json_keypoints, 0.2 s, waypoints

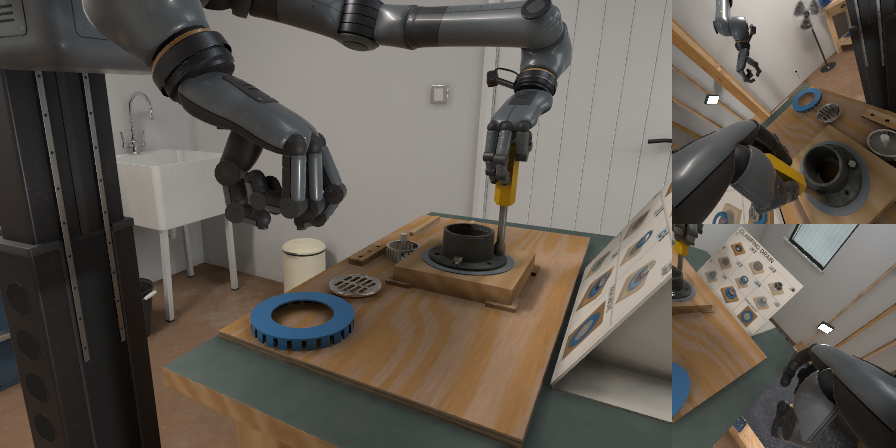R 482 -204 204, 1 0 -100, 99 16 1, 9, tips 17 29 107, 25 64 109, 6 44 75, -13 40 67. L 619 261 193, 1 0 -100, 25 97 0, 23, tips 18 -27 123, 25 -63 124, 6 -69 125, -14 -43 56. Base. Camera 690 -535 319, -41 87 -27, 91 42 0
{"right": {"points": [481.2, -203.9, 324.1, 467.6, -206.2, 204.1, 496.1, -201.5, 204.2], "thumb": [17.0, 28.6, 107.5], "index": [25.5, 64.0, 109.3], "middle": [5.6, 43.9, 75.0], "ring": [-13.1, 40.4, 66.8]}, "left": {"points": [618.2, 261.2, 312.7, 624.2, 281.9, 192.7, 613.5, 240.2, 192.7], "thumb": [18.1, -26.6, 123.1], "index": [25.0, -63.5, 123.8], "middle": [5.6, -68.8, 124.8], "ring": [-13.6, -42.9, 56.1]}, "base": [0.0, 0.0, 0.000]}

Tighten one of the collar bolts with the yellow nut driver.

{"right": {"points": [481.2, -203.0, 324.3, 467.6, -205.5, 204.2, 496.1, -200.7, 204.4], "thumb": [16.9, 28.6, 107.4], "index": [25.6, 64.1, 109.5], "middle": [5.6, 43.9, 75.1], "ring": [-13.2, 40.4, 66.9]}, "left": {"points": [618.1, 260.0, 311.7, 619.0, 285.5, 191.7, 618.2, 234.6, 191.7], "thumb": [17.6, -22.1, 123.1], "index": [26.0, -69.5, 124.3], "middle": [5.6, -72.5, 124.8], "ring": [-13.5, -42.3, 57.1]}, "base": [-0.1, 0.0, 0.000]}
